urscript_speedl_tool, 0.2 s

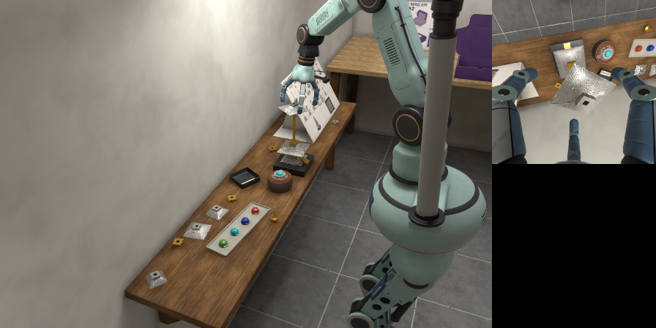R 162 689 1469, -15 99 -8, -89 -17 -42, 123, tips 0 -69 147, 61 35 147, -60 35 147. Base. Camera 961, -3 54 84, 100 5 0

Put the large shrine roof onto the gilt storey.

speedl(in_tool([-0.002, -0.037, 0.059, -0.40, -0.05, -0.02]), a=5)
rq_move(47)
set_thumb([0.000, 0.013, 0.000])
set_index([0.000, 0.000, 0.000])
set_middle([0.000, 0.000, 0.000])
set_base([0.000, 0.000, 0.00])
